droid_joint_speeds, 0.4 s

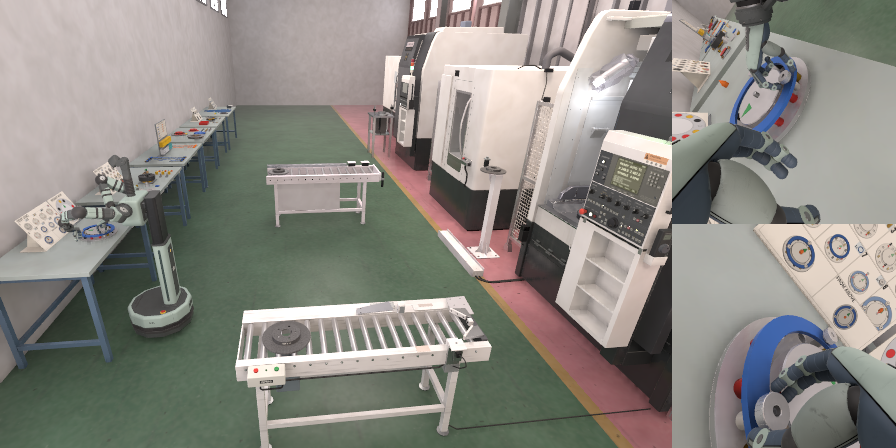R joints 127 -8 52 139 65 25 55, 363 -63 908, 0 -1 -100, 100 -9 0, 34, tips 13 16 105, 20 62 105, 5 63 105, -8 34 55. L joints 131 52 39 112 30 -35 -111, 426 187 970, 0 0 -100, -1 100 0, 35, tips 12 -16 104, 20 -63 105, 5 -63 105, -8 -34 55. Torso joints 738. Base. Camera -1189 3054 2307, -12 -91 -41, -99 12 1

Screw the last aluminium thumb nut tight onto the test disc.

[-0.16, 0.94, -0.16, 0.10, -0.80, 0.51, -2.29, 0.58, 0.000, 0.000, 0.000, 0.000, 0.000, 0.000, 0.000, 0.000, 0.000, 0.000, 0.000, 0.000, 0.00, 0.00, 0.00, 0.00, 0.00, 0.00, 0.00, 0.57, 0.000, 0.000, 0.000, 0.000, 0.000, 0.000, 0.000, 0.000, 0.000, 0.000, 0.000, 0.000, 0.001, 0.000, 0.000, 0.000]
